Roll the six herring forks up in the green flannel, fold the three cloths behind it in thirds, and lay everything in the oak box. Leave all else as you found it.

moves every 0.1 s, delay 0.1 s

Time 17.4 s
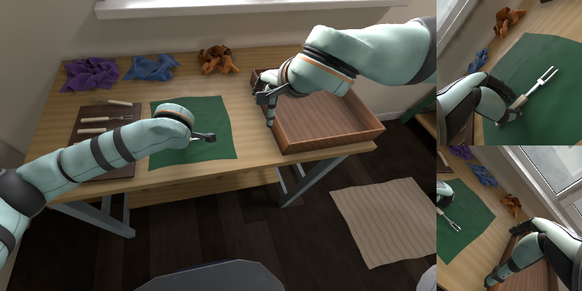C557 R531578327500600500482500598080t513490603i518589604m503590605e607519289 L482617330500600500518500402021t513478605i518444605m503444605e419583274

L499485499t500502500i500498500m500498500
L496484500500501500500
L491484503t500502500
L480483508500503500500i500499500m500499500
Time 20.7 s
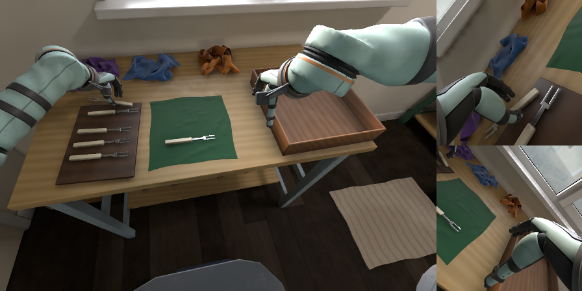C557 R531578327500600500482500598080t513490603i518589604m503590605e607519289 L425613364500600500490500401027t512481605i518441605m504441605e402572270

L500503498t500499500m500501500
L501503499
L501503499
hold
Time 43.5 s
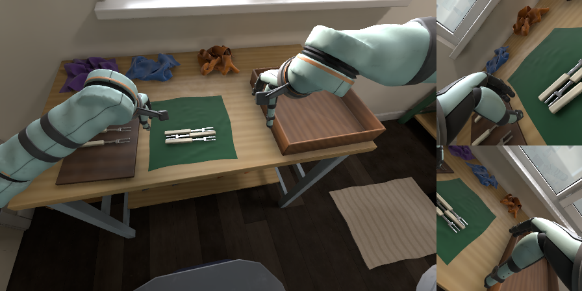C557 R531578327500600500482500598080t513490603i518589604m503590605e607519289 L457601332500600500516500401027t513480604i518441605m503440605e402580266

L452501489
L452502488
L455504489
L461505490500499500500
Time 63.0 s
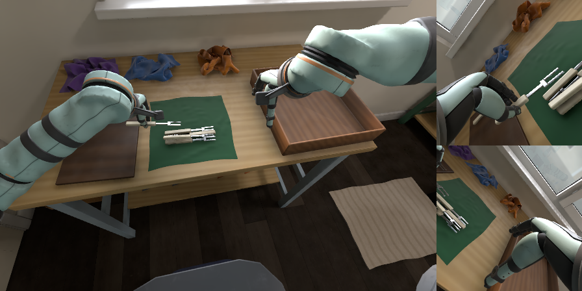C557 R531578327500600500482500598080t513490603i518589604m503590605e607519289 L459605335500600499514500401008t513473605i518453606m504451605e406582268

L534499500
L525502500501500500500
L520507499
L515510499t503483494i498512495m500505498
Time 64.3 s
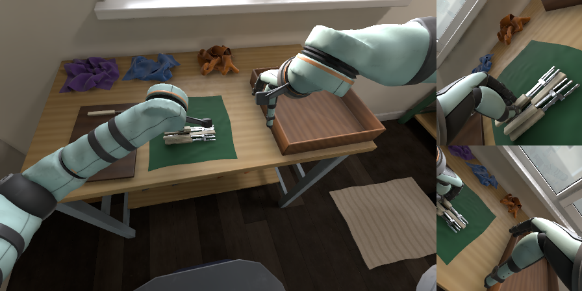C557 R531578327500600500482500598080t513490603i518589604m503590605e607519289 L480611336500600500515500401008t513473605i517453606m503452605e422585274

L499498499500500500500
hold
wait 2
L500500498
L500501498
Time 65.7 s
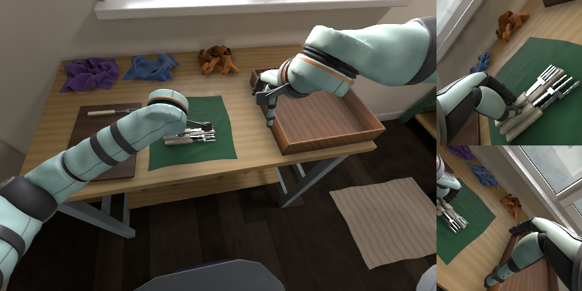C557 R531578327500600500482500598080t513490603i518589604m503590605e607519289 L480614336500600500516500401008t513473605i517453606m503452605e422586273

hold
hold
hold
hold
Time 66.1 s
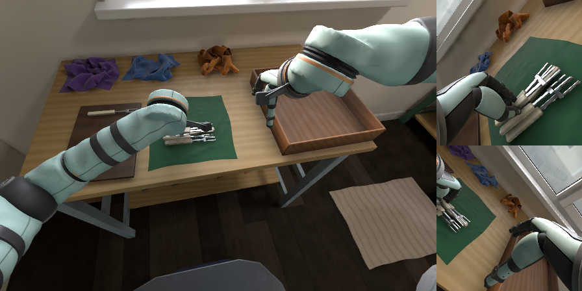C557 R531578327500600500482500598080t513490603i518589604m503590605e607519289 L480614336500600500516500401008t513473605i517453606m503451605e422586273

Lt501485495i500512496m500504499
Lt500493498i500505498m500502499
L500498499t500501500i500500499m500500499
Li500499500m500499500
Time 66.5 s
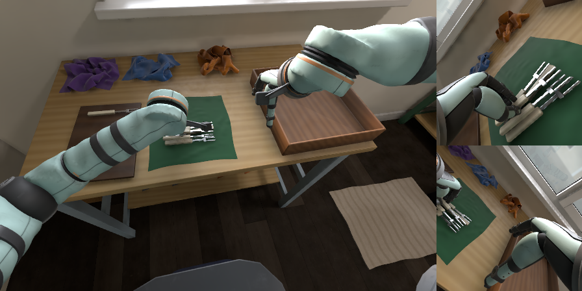C557 R531578327500600500482500598080t513490603i518589604m503590605e607519289 L480614336500600500516500401009t512473605i517452606m503451606e422586273

Lt500502500i500498500m500498500
Lt500502500i500498500m500497500
Lt500503500i499497500m500497500
hold
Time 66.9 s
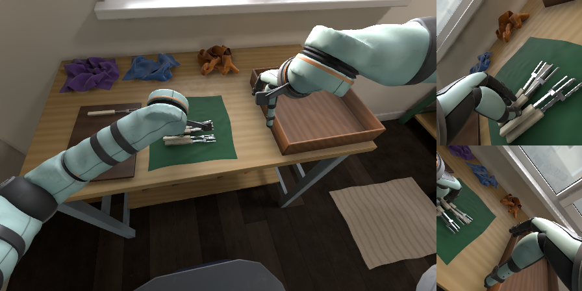C557 R531578327500600500482500598080t513490603i518589604m503590605e607519289 L480614336500600500516500401014t512475605i517450606m503449605e422586273

hold
Li500499500m500499500
hold
hold
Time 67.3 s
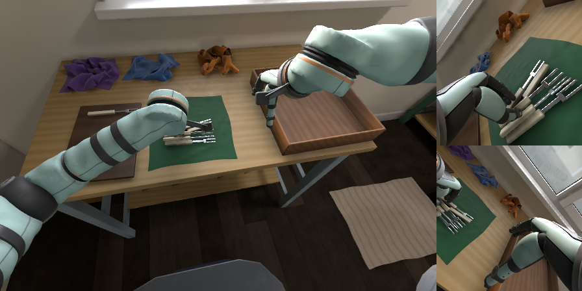C557 R531578327500600500482500598080t513490603i518589604m503590605e607519289 L480614336500600500516500401017t512477605i516448606m503447605e422586273

hold
hold
hold
hold
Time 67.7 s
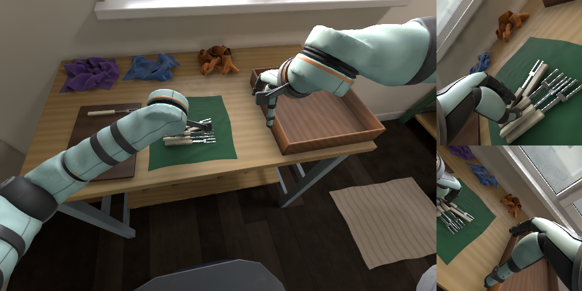C557 R531578327500600500482500598080t513490603i518589604m503590605e607519289 L480614336500600500516500401017t512477605i516447606m503446605e422586273

hold
L500495498i500499500m500499500
L500491498t500502500i500496500m500498500
L499488499t500501500i501497500
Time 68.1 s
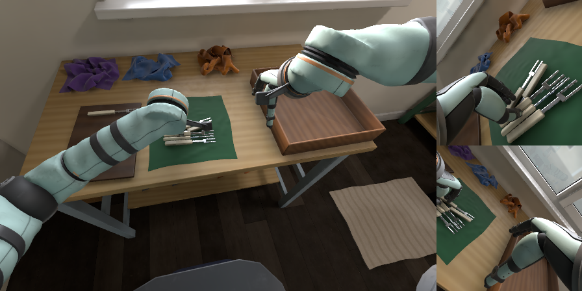C557 R531578327500600500482500598080t513490603i518589604m503590605e607519289 L480613336500600500516500401018t512477605i516447606m503446605e422586273

L498486499i501497500m500498500
L491484502i501498500m500498500
L482484505t501501500m500498500
L469485509t501502500i501498500m500497500
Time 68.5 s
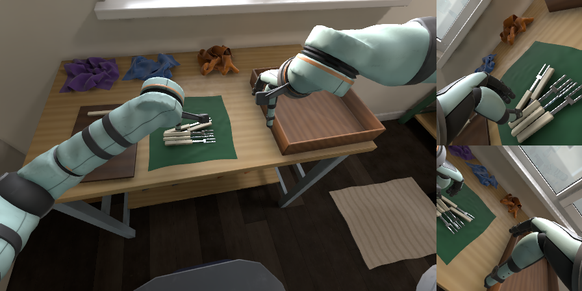C557 R531578327500600500482500598080t513490603i518589604m503590605e607519289 L477607337500600500516500401022t512478605i517443606m503444605e421584274

L458485513m500498500
L452487514t500502500i500498500m500498500e471487493
L450491514
L452494514
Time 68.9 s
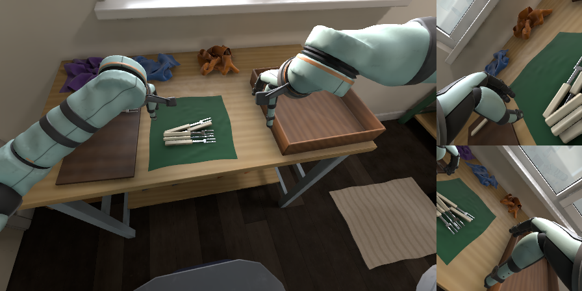C557 R531578327500600500482500598080t513490603i518589604m503590605e607519289 L459602343500600500516500401026t513480605i518441606m503441605e411580272

L454498513
L452501513
L451502513
L454504511
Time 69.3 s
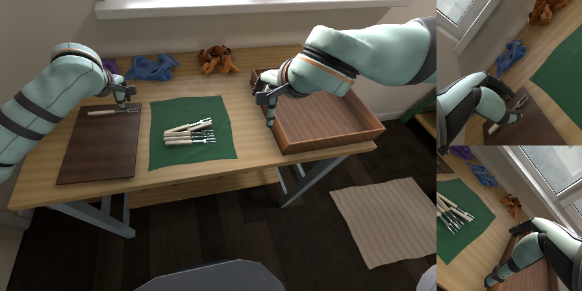C557 R531578327500600500482500598080t513490603i518589604m503590605e607519289 L438602349500600500515500401027t513480605i517441606m503441605e401577267

L460505508500499500500
L470505505
L479506502
L486508499
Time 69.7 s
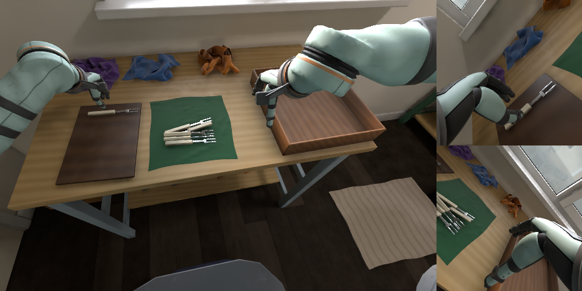C557 R531578327500600500482500598080t513490603i518589604m503590605e608519289 L422605353501600499516499401027t513480605i517441606m503441605e396575263

L491510497
L496508498
L498506499
L500503499
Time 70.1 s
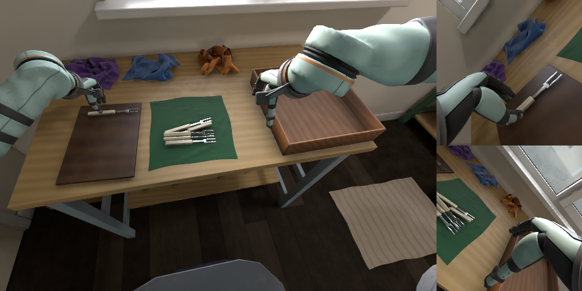C557 R531578327500600500482500598080t513490603i518589604m503590605e608519289 L419609353501600499516499401027t513480605i517441606m503441605e395577261

hold
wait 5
L501498499
hold
hold
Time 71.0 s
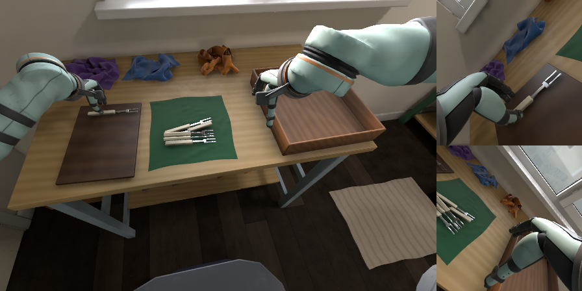C557 R531578327500600500482500598080t513490603i518589604m503590605e607519289 L419610353500600500516499401027t513480605i517441606m503441605e395577261

hold
L500499499
L500502499
L500504499
L500504499
L500503499
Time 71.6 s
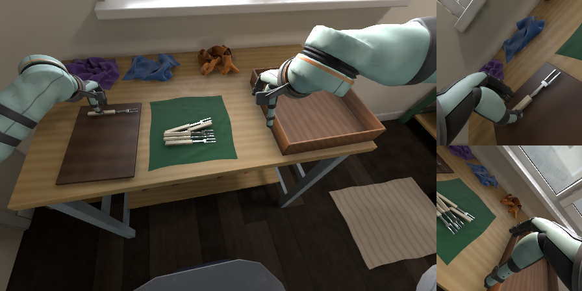C557 R531578327500600500482500598080t513490603i518589604m503590605e607519289 L419611353500600499516499401027t513480605i517441606m503441605e395578261

L500503499
L500503499
L500504499
L500504499
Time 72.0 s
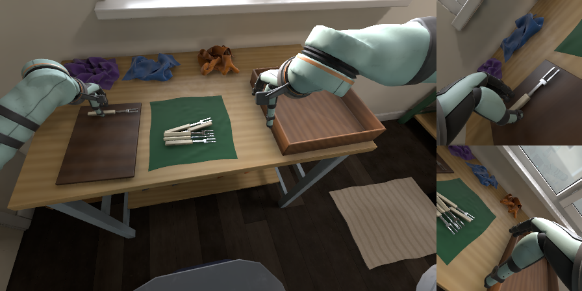C557 R531578327500600500482500598080t513490603i518589604m503590605e607519289 L419613353500600500516499401027t513480605i517441606m503441605e395579261

L500504499
L500502499
hold
hold
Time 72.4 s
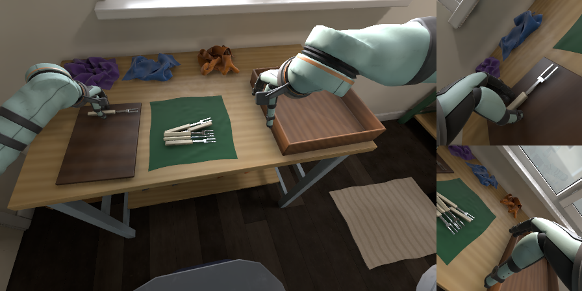C557 R531578327500600500482500598080t513490603i518589604m503590605e608519289 L419615353501600499516499401027t513480605i517441606m503441605e396580260

Lt500496500i500505500m501503500
Lt500494500i500507500m501506500
Li500507500
Lt500495500i500507500m500506500
Lt500495500i500507500m500506500
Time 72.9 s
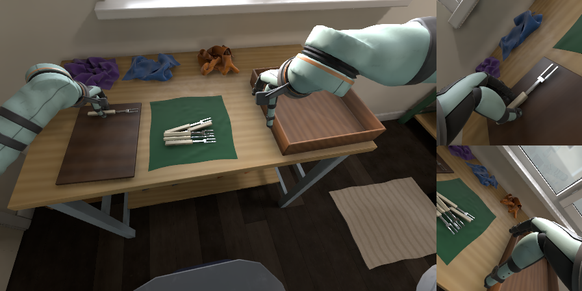C557 R531578327500600500482500598080t513490603i518589604m503590605e607519289 L419615353500600499516499401017t513476605i517447606m504445606e396580260

Li500507500m500506500
Lt500499500m500506500
Lt500498499i500505498m500501499
Lt501491497i500507497m500502498
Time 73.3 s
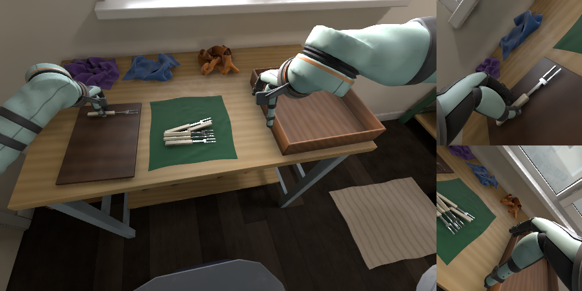C557 R531578327500600500482500598080t513490603i518589604m503590605e607519289 L419615353500600500516499401010t513474605i517452607m504451606e396580260

Lt501483495i500510496m500503498
L501499499t502480493i499511495m500504498
Li499512495
Lm500505498
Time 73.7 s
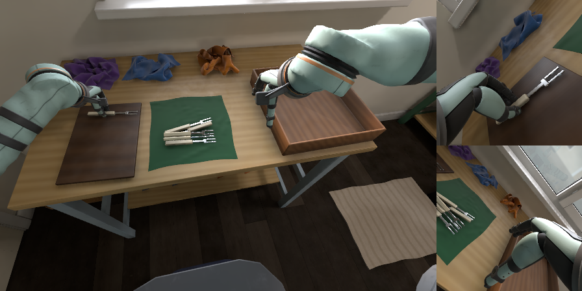C557 R531578327500600500482500598080t513490603i518589604m503590605e607519289 L419616353500600500516499401008t512473605i518453606m504451605e396580260

Lt502483494
hold
hold
L500497498
L500495498
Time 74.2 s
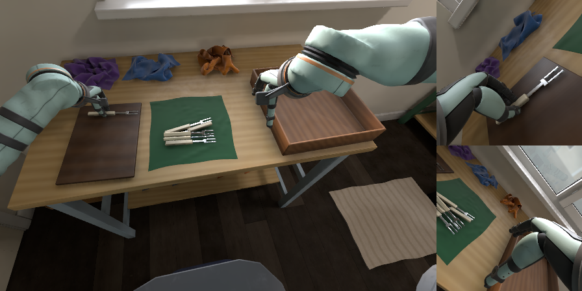C557 R531578327500600500482500598080t513490603i518589604m503590605e607519289 L419616353500600500516499401008t512472604i518453606m504451605e396580260

L500492499
L501488499
L505484498
L510481496
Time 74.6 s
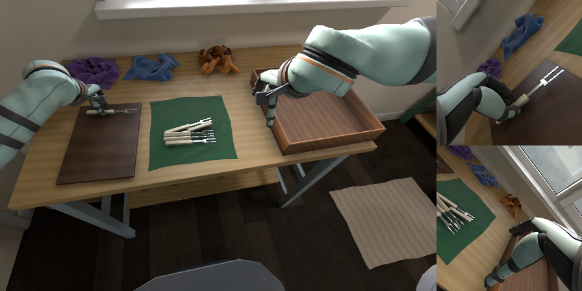C557 R531578327500600500482500598080t513490603i518589604m503590605e608519289 L419613353500600500516499401008t512472604i518453606m504451605e395579261

L516480494
L522481493
L526487491
L530493490
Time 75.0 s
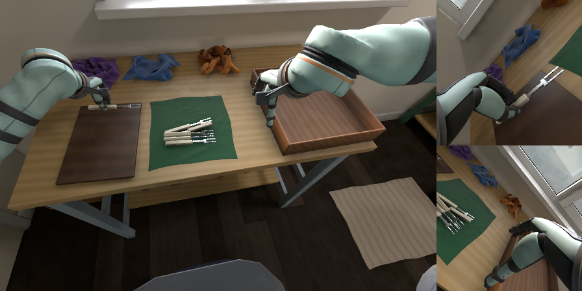C557 R531578327500600500482500598080t513490603i518589604m503590605e608519289 L426605351500600500516500401008t512472604i518453606m504451605e396577262

L536496488t503483494
L542497485
L546497483500501500500
L548497482
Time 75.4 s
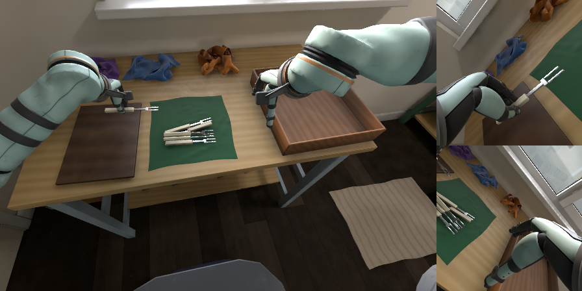C557 R531578327500600500482500598080t513490603i518589604m503590605e607519289 L441604346500600500516500401008t513473604i518453606m504451605e400579265

L548498483
L546498484500501500500
L542498485
L536498487
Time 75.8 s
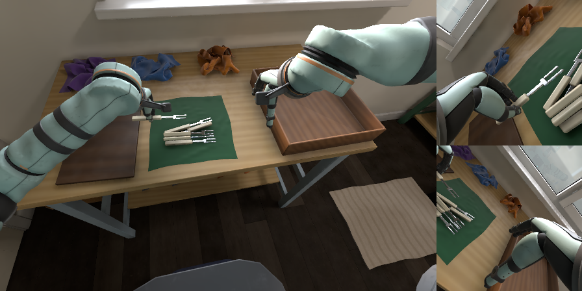C557 R531578327500600500482500598080t513490603i518589604m503590605e607519289 L462603339500600500515500401008t513473604i518453606m504451605e410582270

L528499491
L522502494
L517506495e511501504
L514509495
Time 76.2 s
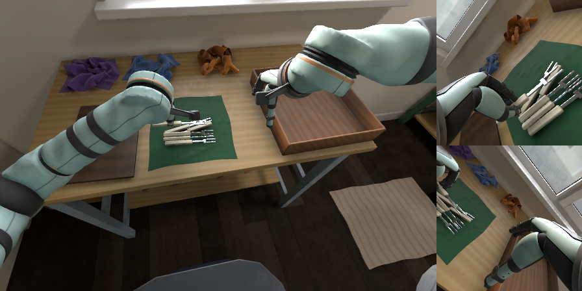C557 R531578327500600500482500598080t513490603i518589604m503590605e607519289 L475604335500600500515500401008t513473604i518453606m504451605e418583273

L510508497
L506505498
L502502499
hold
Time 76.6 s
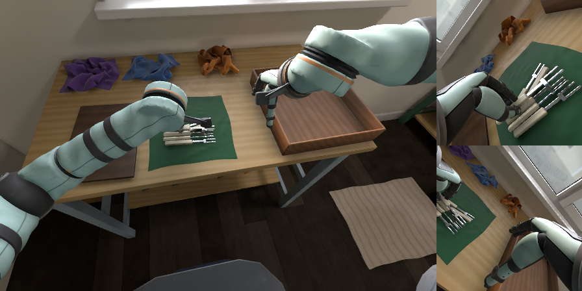C557 R531578327500600500482500598080t513490603i518589604m503590605e607519289 L480608334500600500515500401008t513473604i518453606m504451605e421584274

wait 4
L499498498
hold
hold
L499499499
hold
hold
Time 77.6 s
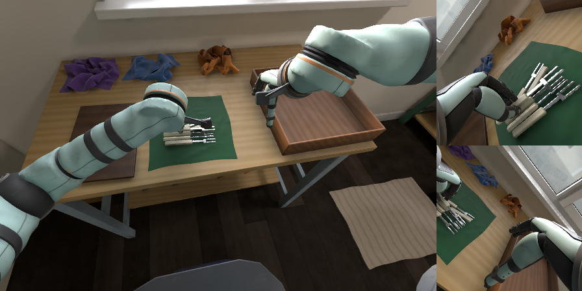C557 R531578327500600500482500598080t513490603i518589604m503590605e607519289 L480608334500600500515500401008t513473604i518453606m504451605e421585274

L499500499t504483494m500506497
L499501499
L500502499
L500502499
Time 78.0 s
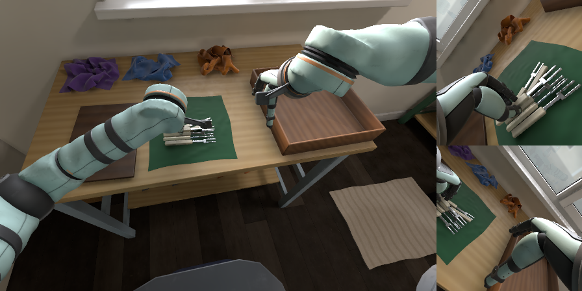C557 R531578327500600500482500598080t513490603i518589604m503590605e607519289 L480609334500600500515500401008t514473605i518453606m503452605e421585273

L500502499500499500500
L500502498
L500502498
L500502499t501482494m501504498
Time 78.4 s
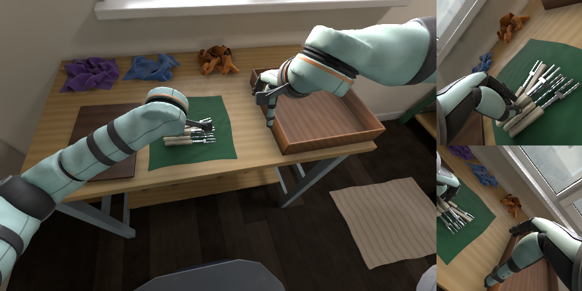C557 R531578327500600500482500598080t513490603i518589604m503590605e607519289 L480611334500600500516500401008t514473605i518453606m503452605e421586273

L499502499
L499501499
L500501499500499500500
L500502499
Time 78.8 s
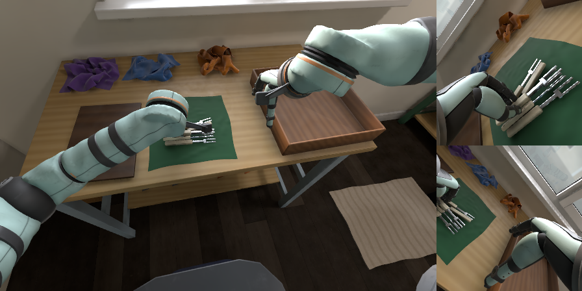C557 R531578327500600500482500598080t513490603i518589604m503590605e607519289 L480613334500600500516500401008t514473605i518453606m504452605e421586273

hold
hold
hold
Lt501491497i499507498m500502499
Lt501500500i500501500m500501500
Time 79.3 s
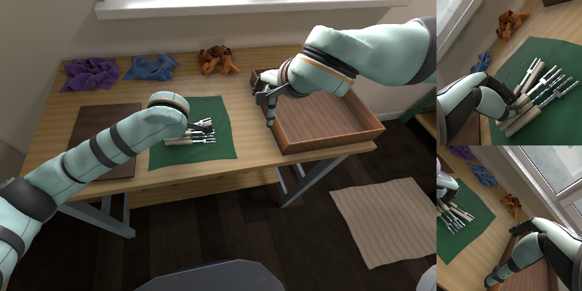C557 R531578327500600500482500598080t513490603i518589604m503590605e607519289 L480613334500600500516500401008t514473605i518453606m504451605e422587273

Lt500501500i500499500m500499500
Lt500502500i500499500m500498500
Lt500502500i500498500m500497500
Lt500502500i500497500m500497500
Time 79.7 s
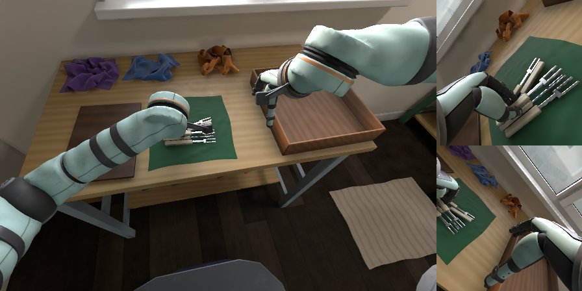C557 R531578327500600500482500598080t513490603i518589604m503590605e607519289 L480613334500600500516500401012t514475605i518451606m504450605e422587273

Lt500502500
Lt499500500i500496499
hold
Lm499499500
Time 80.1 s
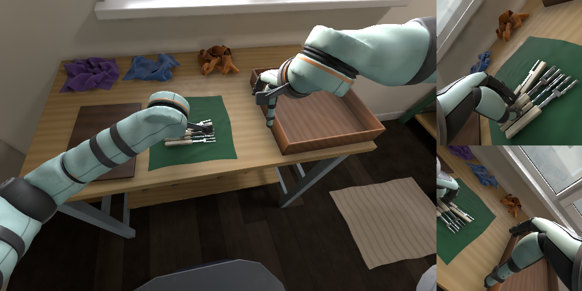C557 R531578327500600500482500598080t513490603i518589604m503590605e607519289 L480613334500600500516500401017t513477605i518448606m504447605e422587273

Lt500499500
hold
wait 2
L499496499t500503500i500497500m500497500
L499493499t500502500i500498500
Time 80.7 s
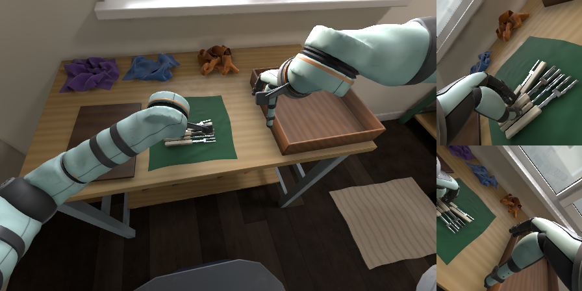C557 R531578327500600500482500598080t513490603i518589604m503590605e607519289 L480613334500600500516500401017t513476605i518446605m503446605e422587273

L500491499t500507500i500493500m500492500
L500491499t500501500i500499500m500498500
L500492499t500506500i499494500m500494500
L500494499t500501500i499499500m500499500
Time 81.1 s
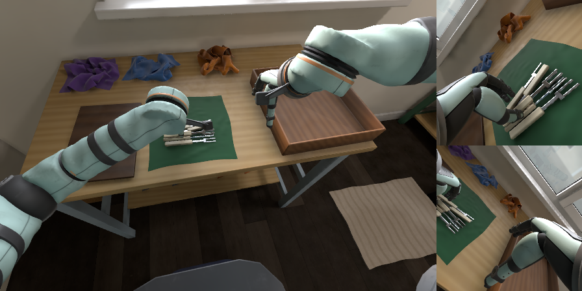C557 R531578327500600500482500598080t513490603i518589604m503590605e607519289 L480610334500600500516500401026t513480605i518441605m503441605e422586273

L502495499t500507500i500493500m500494500
L503495499500499500500t500501500i500499500m500499500
L504495500t500506500i500494500m500494500
L506496501500499500500t500501500i500499500m500499500
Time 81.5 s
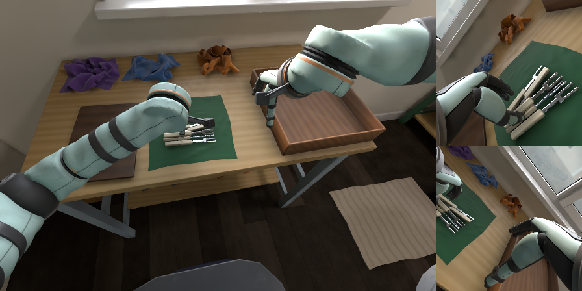C557 R531578327500600500482500598080t513490603i518589604m503590605e607519289 L481609334500600500517500402034t513484605i518437605m503437605e423585274

L507496501500498500500t500507500i500494500m500494500
L508496501501497500500t500501500i500499500m500499500
L509497502501497500500t500506500i500494500m500494500
L510498502500498500500t500501500i500499500m500499500
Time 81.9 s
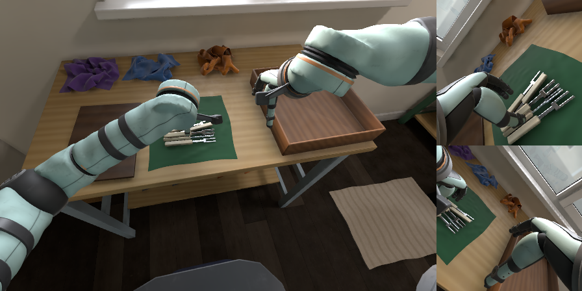C557 R531578327500600500482500598080t513490603i518589604m503590605e607519289 L485608335500600500521500402043t513488605i518433605m503433605e427585276

L509498501500498500500t500507500i500493500m500494500
L506498501t500511500i500490500m500490500
L503498500t500516499i500484500m500484500
Lt500517498i500485499m500483500
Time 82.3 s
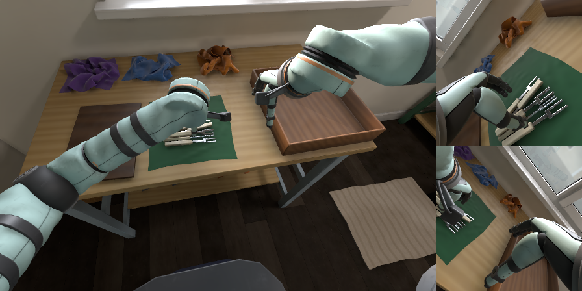C557 R531578327500600500482500598080t513490603i518589604m503590605e607519289 L488607336500600500523500403059t513496605i518424606m503425605e431584277

Li500490498
hold
hold
hold
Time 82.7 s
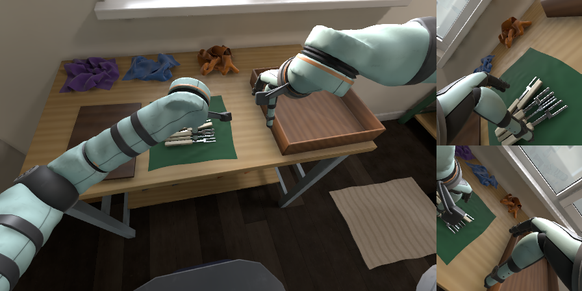C557 R531578327500600500482500598080t513490603i518589604m503590605e607519289 L488608336500600500523500403081t513510603i518414605m503411605e431584277

L498499498
L497501498
L497503498
L496503498500501500500
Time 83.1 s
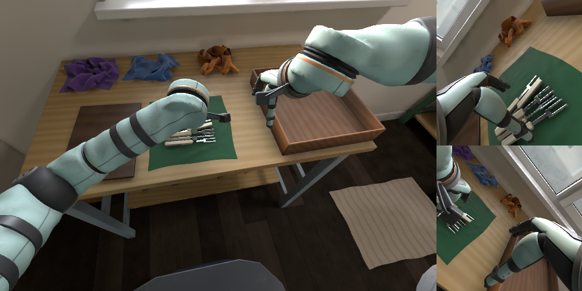C557 R531578327500600500482500598080t513490603i518589604m503590605e607519289 L488608336500600500523500403081t513511603i518415605m503411605e431584277

L496503498
L497503498500501499500
L497503498
L496503498500501500500
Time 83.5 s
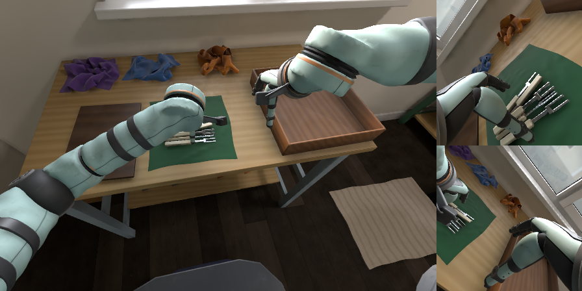C557 R531578327500600500482500598080t513490603i518589604m503590605e607519289 L486610336500600500521500402081t513511603i518415605m503411605e429585276

L496503498
L497503498
L497503498500501500500
L498503498
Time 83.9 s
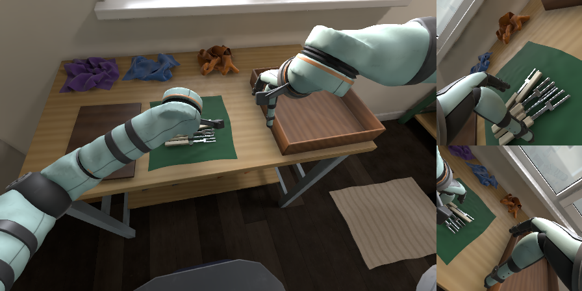C557 R531578327500600500482500598080t513490603i518589604m503590605e607519289 L485613336500600500521500402081t513511603i518415605m503411605e428586275

L498504498
L499504499
L499503499
L500503499
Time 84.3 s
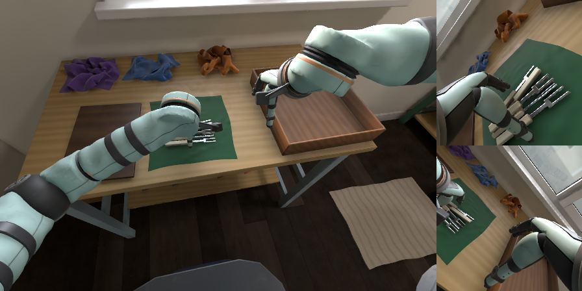C557 R531578327500600500482500598080t513490603i518589604m503590605e607519289 L485615336500600500520500402081t513511603i518415605m503411605e427587274

L500503499
L499502498
L499501498
L500500499
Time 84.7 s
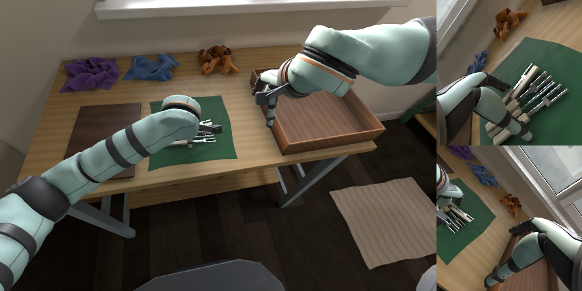C557 R531578327500600500482500598080t513490603i518589604m503590605e607519289 L485617335500600499520500402081t513511603i518415605m503411605e427588274

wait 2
Lt500499500i500498499
Lt500497501i500499500m500501500
Lt500492502i500503501m500504500
Lt500496501i500498499m501500500
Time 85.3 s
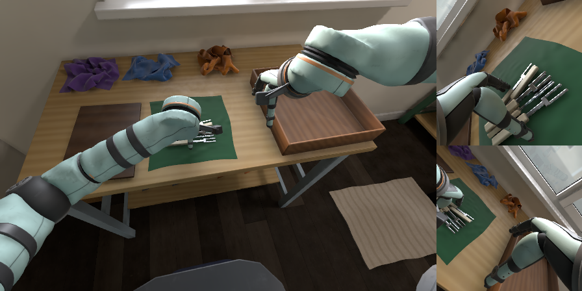C557 R531578327500600500482500598080t513490603i518589604m503590605e607519289 L485617335500600500520500402081t513509604i518415606m503411605e427588274

Lm501500500
L499499498i500499499m501500500
Lt500496501i500499500m500502500
Lt500499500i500498499
